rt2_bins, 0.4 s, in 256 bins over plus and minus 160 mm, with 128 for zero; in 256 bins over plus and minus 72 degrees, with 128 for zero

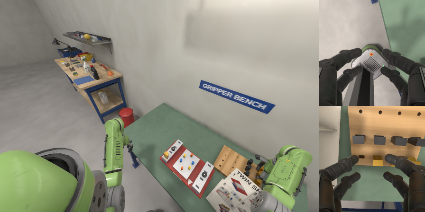R 533 -485 159, 0 0 -100, 93 -37 -1, 44, tips 18 -30 146, 18 30 147, -18 29 147, -18 -30 147. L 376 367 209, 0 0 -100, 71 -71 0, 33, tips 18 24 147, 18 -25 147, -18 -25 147, -18 25 146. Base. Camera 114 27 900, 72 25 -64, 33 -94 0

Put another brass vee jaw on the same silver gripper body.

0 124 90 85 128 128 122 166 128 128 128 128 128 128 128 128 128 128 128 128 128 128 128 128 128 128 190 128 128 128 128 128 128 128 128 128 128 128 128 128 128 128
